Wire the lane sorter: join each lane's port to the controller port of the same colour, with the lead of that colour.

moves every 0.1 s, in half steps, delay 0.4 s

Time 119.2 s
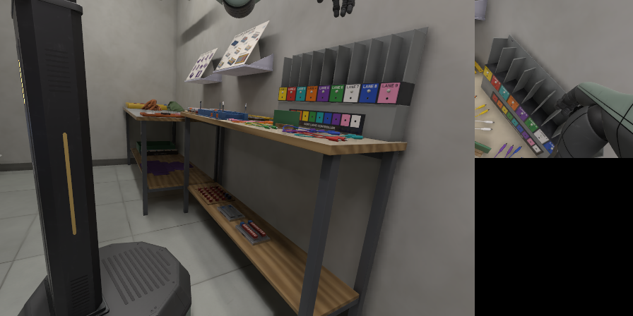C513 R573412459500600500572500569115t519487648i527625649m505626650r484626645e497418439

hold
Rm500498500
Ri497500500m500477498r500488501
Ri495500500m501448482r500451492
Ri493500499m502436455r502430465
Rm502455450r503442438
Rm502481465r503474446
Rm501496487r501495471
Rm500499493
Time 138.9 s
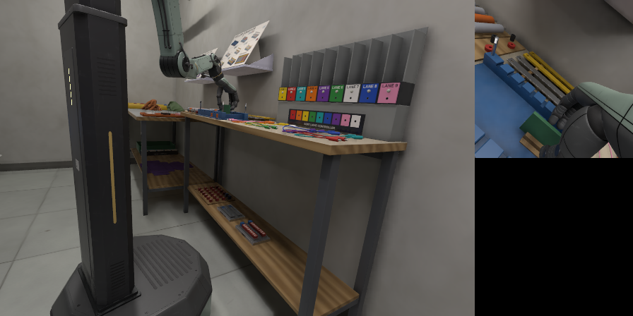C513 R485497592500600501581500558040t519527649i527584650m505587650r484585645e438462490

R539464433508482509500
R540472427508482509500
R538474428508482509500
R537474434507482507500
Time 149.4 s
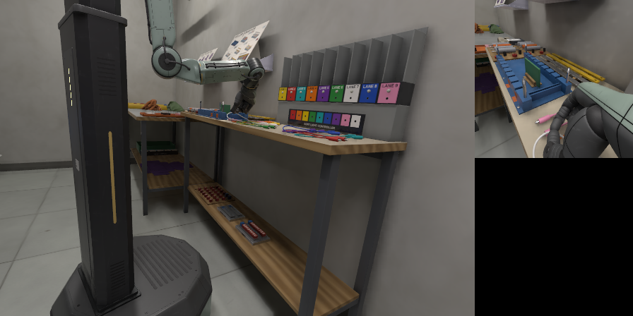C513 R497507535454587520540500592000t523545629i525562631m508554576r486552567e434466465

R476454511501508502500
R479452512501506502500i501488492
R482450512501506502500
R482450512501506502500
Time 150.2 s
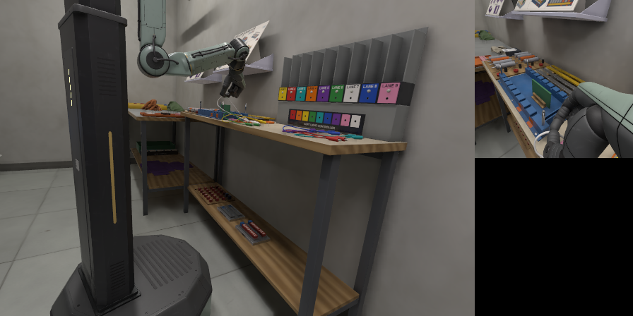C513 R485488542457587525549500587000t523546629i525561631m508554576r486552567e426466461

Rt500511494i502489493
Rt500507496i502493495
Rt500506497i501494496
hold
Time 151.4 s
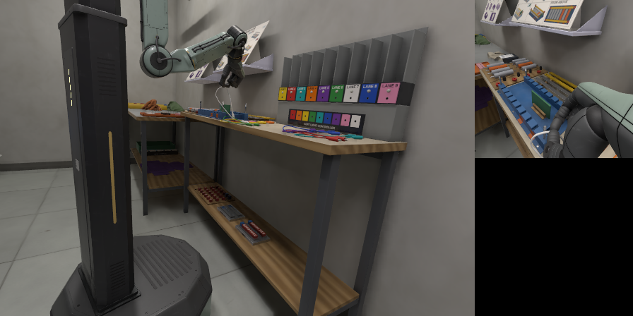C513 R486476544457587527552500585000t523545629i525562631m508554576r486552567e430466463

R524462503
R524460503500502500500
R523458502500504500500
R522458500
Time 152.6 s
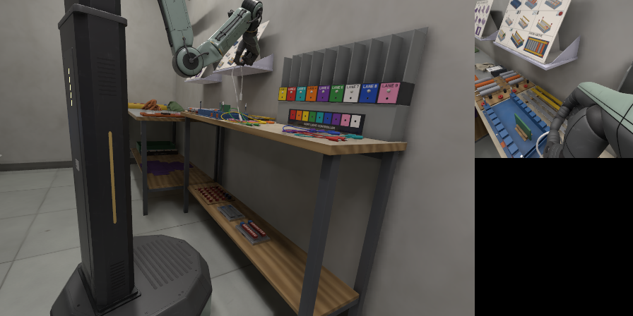C513 R502449545459587529557499582000t523545629i525562631m508554576r486552567e456462475

hold
hold
R498500501
hold
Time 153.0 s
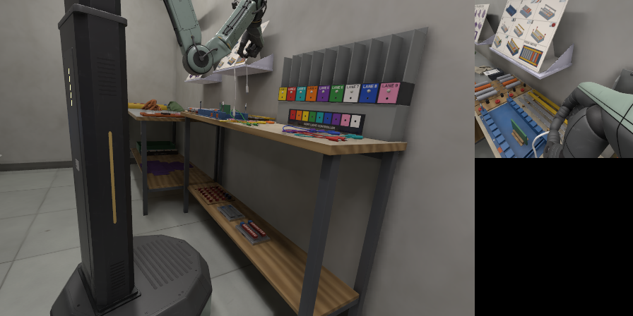C513 R505441544459587529559500581000t523545629i525562631m508554576r486552567e463459477

hold
hold
hold
hold
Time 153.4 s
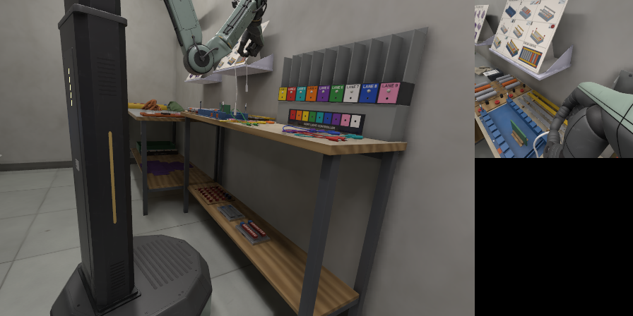C513 R505441544459587529559500581000t523545629i525562631m508554576r486552567e463459477

hold
R507496486504506502500
R514492471506512506500
R516492463504516507500
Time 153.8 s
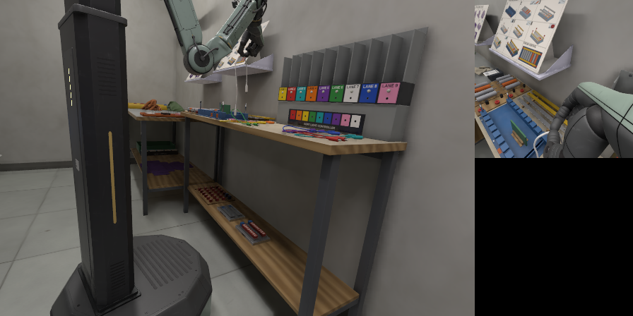C513 R505441544459587529559500581000t523545629i525562631m508554576r486552567e463459477

R514492464504516507500
R514492464507514507500
R515492466507514507500
R515492468504514507500
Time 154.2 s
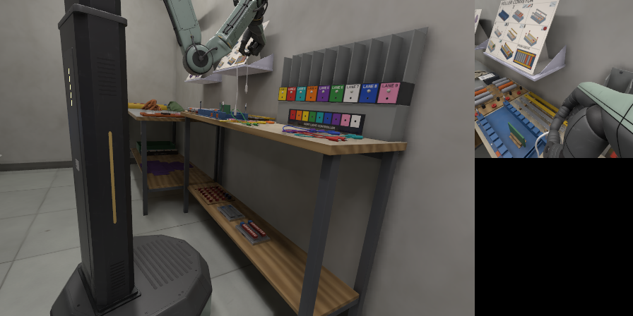C513 R507440539459584535565499576000t523545629i525562631m508554576r486552567e462460474

R513494472504512507500
R508496483502508503500
hold
R498500501500500500500
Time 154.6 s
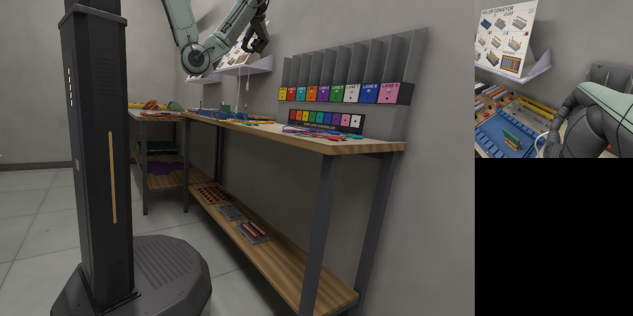C513 R511438532459580544573500568000t523545629i525562631m508554576r486552567e461461470

hold
hold
hold
hold
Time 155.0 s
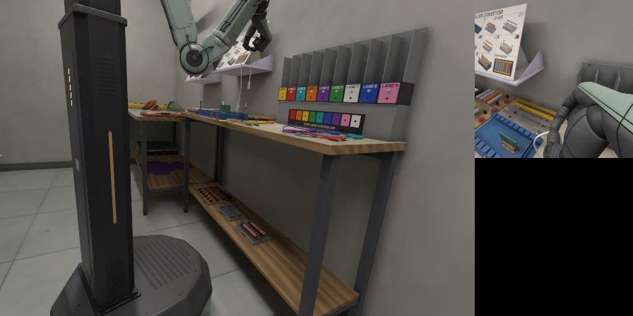C513 R511437529460579547576500565000t523545629i525562631m508554576r486552567e460461469

hold
hold
hold
hold
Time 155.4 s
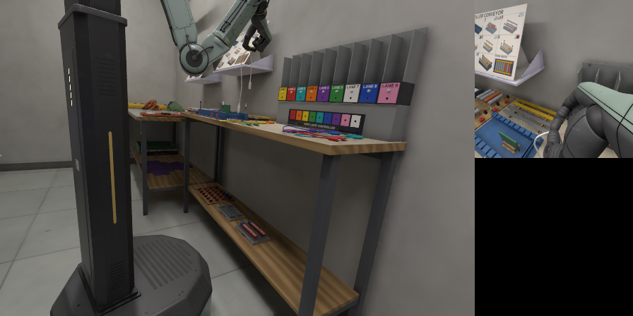C513 R511437529460579547576500566000t523545629i525562631m508554576r486552567e460461469

R512500492500504500500
R523500484500510500500
R532502479500514500500
R535502474500518500500
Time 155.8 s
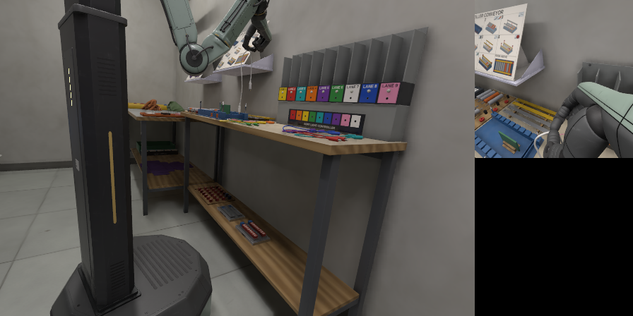C513 R511437529460579547576500566000t523545629i525562631m508554576r486552567e460461469

R540500470500520500500
R547502466500522500500
R552502463500526500500
R556502462499528498500
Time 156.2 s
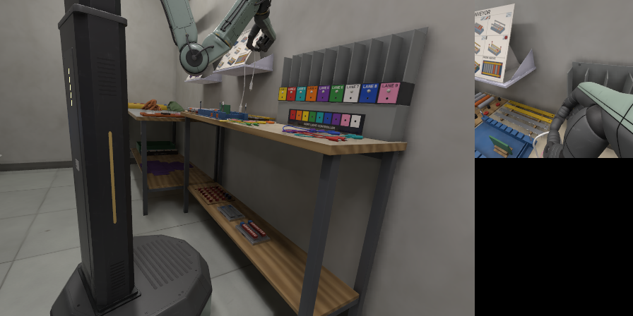C513 R518438525465579551582500557000t523545629i525562631m508554576r486552567e461461467

R556502462499528498500t500507496i502492495
R554502461500526500500t500508496i502491495
R555502460500526500500t500510495i501490494
R556502462499528498500t499511494i500489493
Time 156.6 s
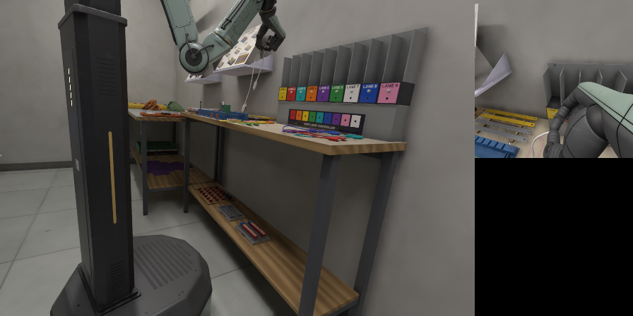C513 R530438517475579557591500541000t523545629i525562631m508554576r486552567e462461465

R556504462499528498500t499512493i499489492
R555506463499528498500t499513493
R554508466499526498500i501488492
R551510468500524500500
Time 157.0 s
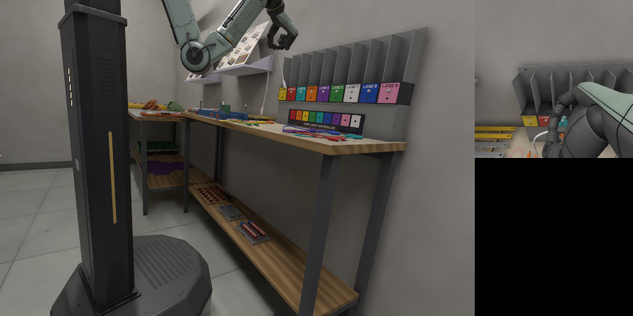C513 R544439508487578561598500521000t525545629i529561631m508554576r486552567e464460463

R546512471500522500500
R542512476499520498500i502488492
R537514480499518498500
R532514483500516500500
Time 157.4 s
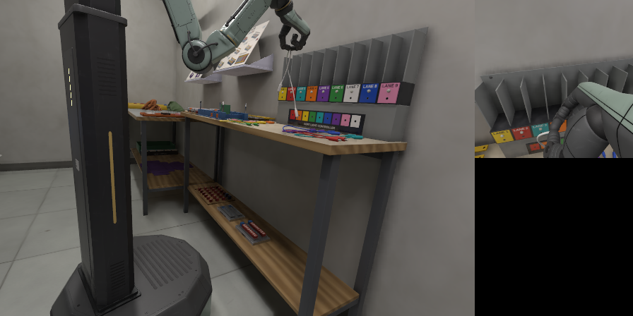C513 R555440501498578562600500504000t523546629i526561631m508554576r486552567e466459462

R529512485500512500500
R525510488499510498500t501511494i503489493
R519508489499510498500t500507496i502493495
R514506493t500506497i501494496
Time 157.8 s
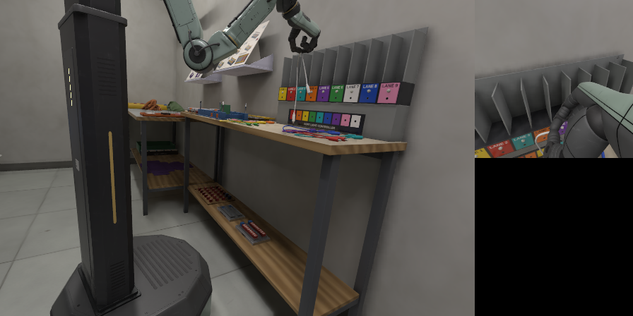C513 R565443496507578562599500488000t523546629i525561631m508554576r486552567e467459462

R508504497500504500500
hold
hold
hold
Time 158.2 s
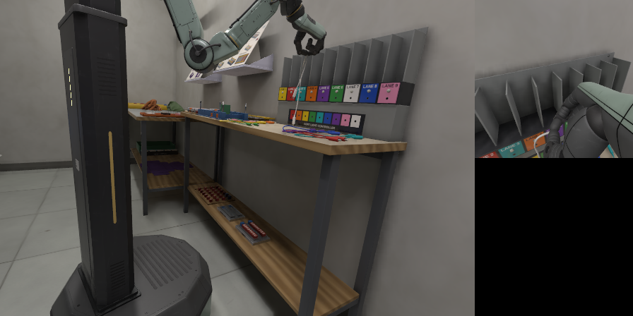C513 R570445493511579561598500482000t523545629i526561631m508554576r486552567e468459462

hold
hold
hold
hold
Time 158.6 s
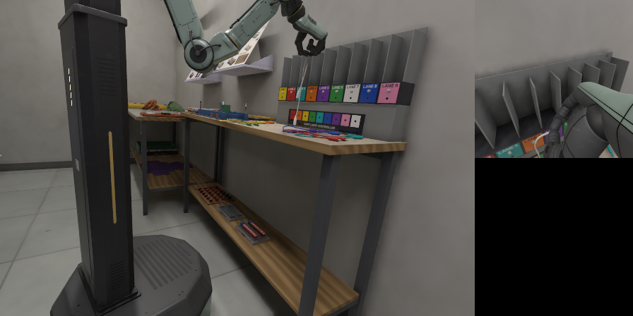C513 R571446493512579561598500481000t523545629i525562631m508554576r486552567e467459462

hold
hold
R488512496500496500500
R474524493500494500500
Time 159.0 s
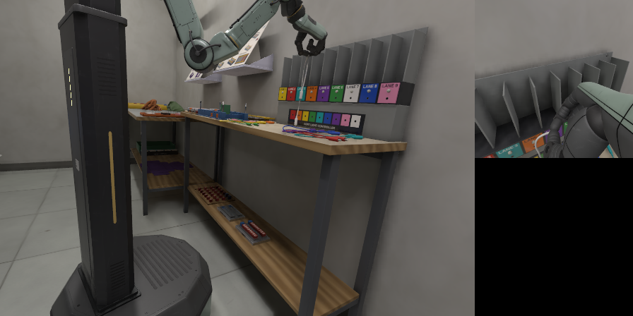C513 R571446493512579561598500481000t523545629i525562631m508554576r486552567e467459462

R468532492500492500500
R470536491499490498500
R473540492498488501500
R474544493498488501500
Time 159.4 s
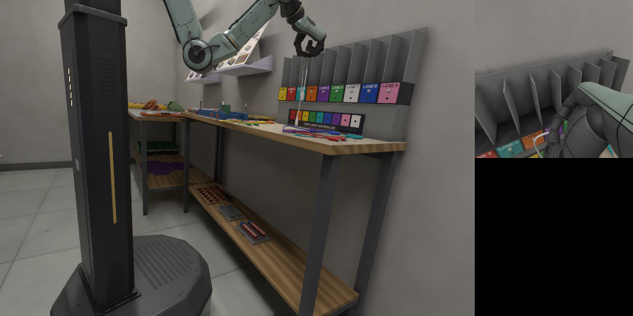C513 R568449492510579561599500483000t523545629i525562631m508554576r486552567e464460461

R474542493498488501500
R474542493498488501500
R474542493497488499500
R474542493497488499500
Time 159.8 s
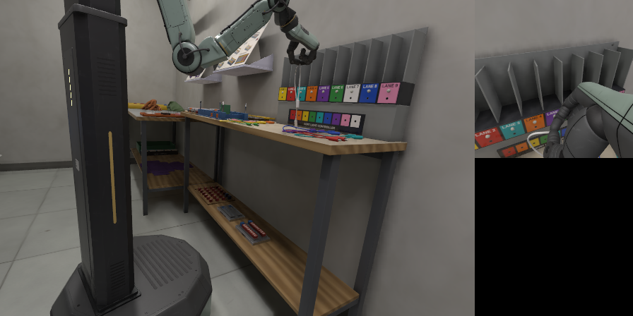C513 R561457491505579561600500492000t523545629i525562631m508554576r486552567e456462461

R474542493498488501500t500507496i501492495
R474542493498488501500t500506497i501493496
R473542492498486501500
R470538491497486499500
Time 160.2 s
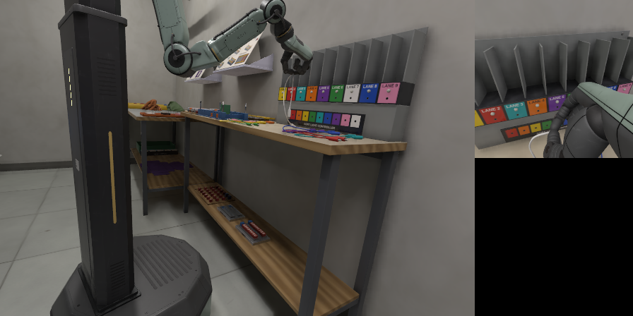C513 R555467489500580560600500501000t523545629i525562631m508554576r486552567e450464460

R467536491497486499500t500507497
R464536490497484499500t500506497
R467536491497482499500
R468538492497482499500
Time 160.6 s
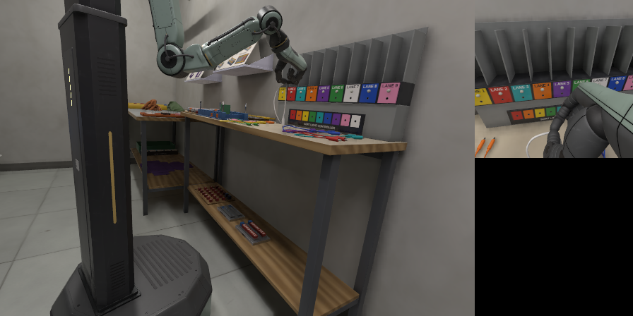C513 R548476487494581558599500511000t523545629i525562631m508554576r486552567e444465460

R469538494497482499500
R471538493497482499500
R471540493496482501500
R469540494496482501500
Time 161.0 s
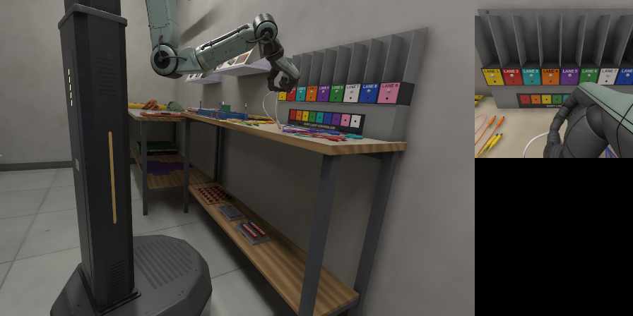C513 R541485485487582555597499524000t523545629i525562631m508554576r486552567e440466460

R469540494497482499500
R471540493496482498500
R473538492496480498500
R473540492497478499500
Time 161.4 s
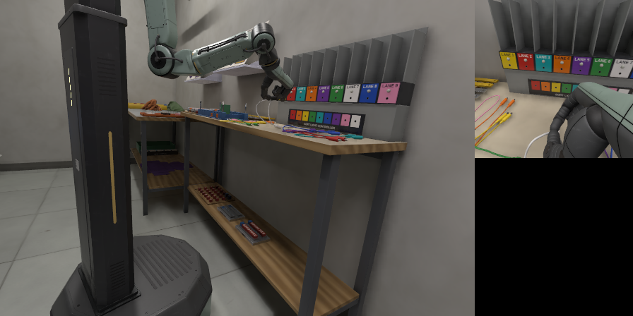C513 R533494484480584551593500538000t523545629i525562631m508554576r486552567e437466461

R474542491497478499500
R476542490497478499500t500507496
R476542490496476498500t500508496i502492495
R477540491496478498500t500509495i502491494
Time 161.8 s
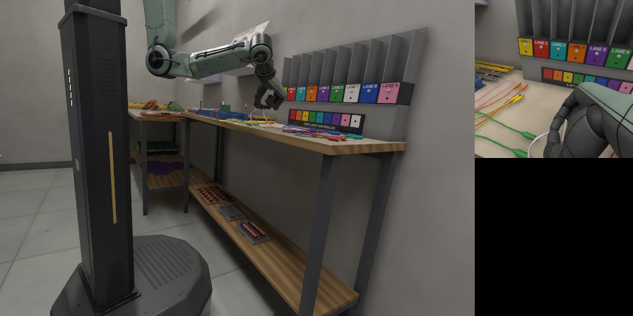C513 R527503482473585545586499552000t523545629i525562631m508554576r486552567e436466461

R487538495497484499500t500510494i502490493
R494534499500488500500t500509495i501491494
R498520501500494500500t499506497i500493496
R500506500
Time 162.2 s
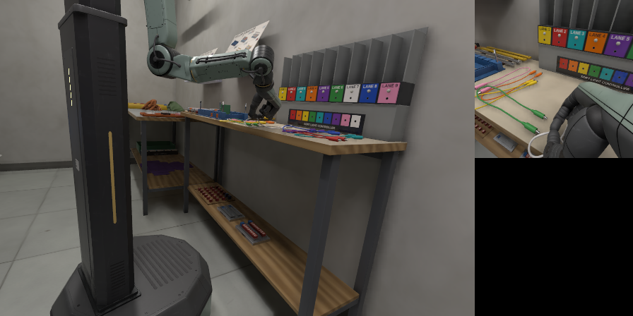C513 R521512479467587538575500566000t523545629i526561631m508554576r486552567e438466460

Rt500506497
hold
Ri501494496
Rt500503498i501499497m500500502r500498503
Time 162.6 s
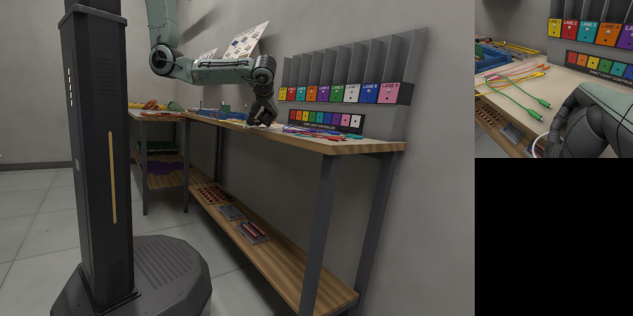C513 R520517479465587536572500570000t523545629i525561631m508554576r486552567e439466460

R500502500t499496499i499508499m500499505r500498506
Rt499491500i498514500m500498511r500497509
R500500500t500490501i498514501m500500507r500499507
Ri499508500m500500504r500499506
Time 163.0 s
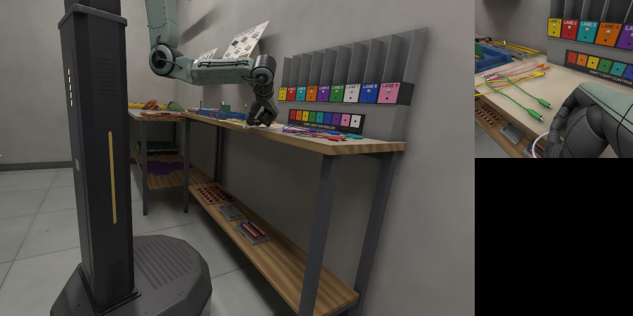C513 R520517479465587536572500569000t523545629i525562631m508554576r487552568e439466460

Rt500498500m499500505r500499504
hold
Rm500500503r500500501
hold
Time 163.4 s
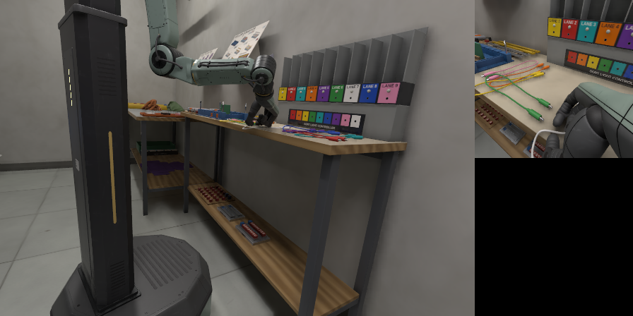C513 R520517479465587536572500569010t522536629i523577631m508553585r487549577e439466460

hold
hold
hold
hold
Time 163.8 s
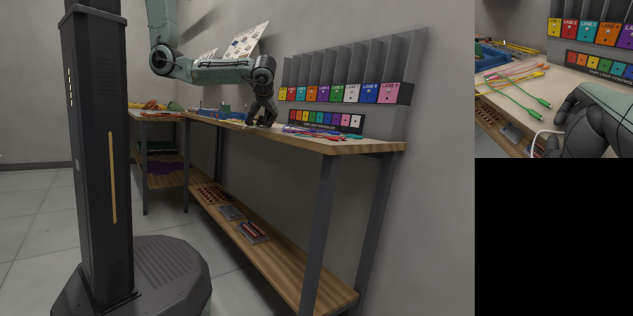C513 R520517479465587536572500569010t522536629i523577630m508552589r487548580e439466460

R500496500
R500478500
R503460501
R509446499
R515442497500502500500
R518458495500514500500
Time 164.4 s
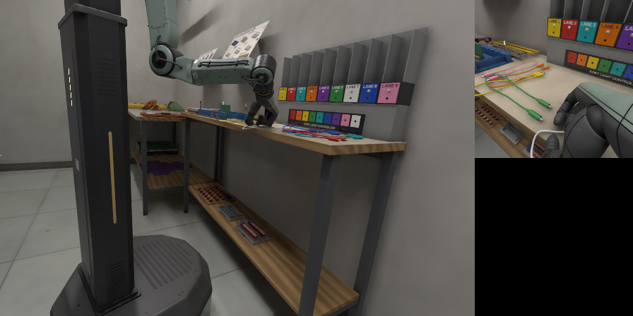C513 R520515479466587536572500569010t522536629i523577630m508552589r487548580e439466460

R520480494501528502500
R523494494501534502500
R527498494500534500500
R530500494500536500500
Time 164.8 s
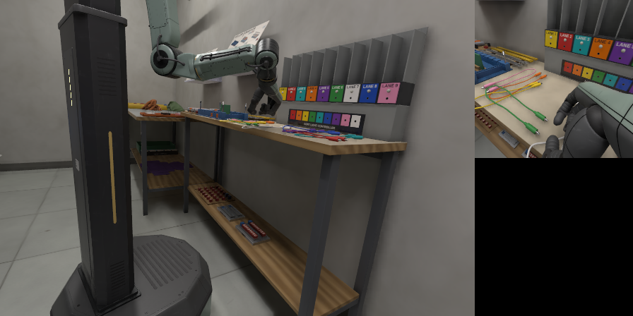C513 R523504478468587537575500566010t522536629i523577630m508552589r487548580e441465459

R530500494500536500500
R530498494501534497500
R530500494499536498500
R528500495500536500500
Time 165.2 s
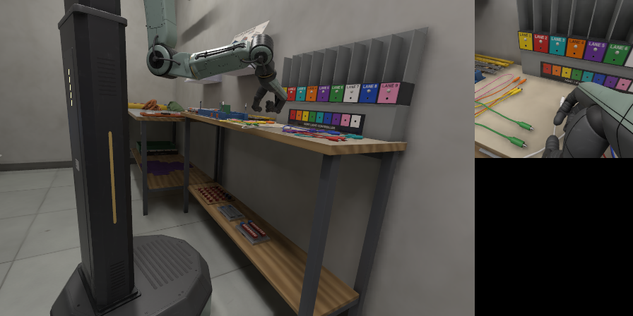C513 R530503477478586545590500543010t522536629i523577630m508552589r487548580e436466461

R528500495499534498500
R530500494499536498500
R530498494500536500500
R530500494500536500500
